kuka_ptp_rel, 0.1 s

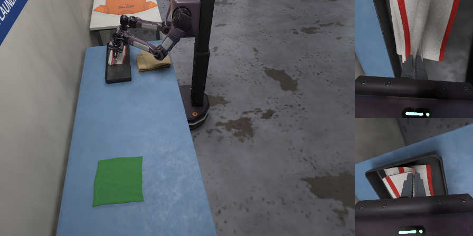R joints 17 2 -3 91 0 -90 -81, 588 -224 59, 29 -3 -96, -95 11 -29, 3. L joints 28 -8 -27 74 15 -84 96, 621 16 71, 34 -4 -94, -94 10 -34, 5. Torso joints 756. Base. Camera 177 1471 1105, -3 -60 -80, -100 5 0

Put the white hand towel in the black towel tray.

R: PTP_REL {A1 0.00, A2 -0.13, A3 0.21, A4 -0.15, A5 -0.09, A6 -0.12, A7 -0.14}
R: GRIP(3.2)
L: PTP_REL {A1 -0.15, A2 -0.04, A3 0.15, A4 -0.18, A5 -0.04, A6 -0.08, A7 -0.09}
L: GRIP(4.4)
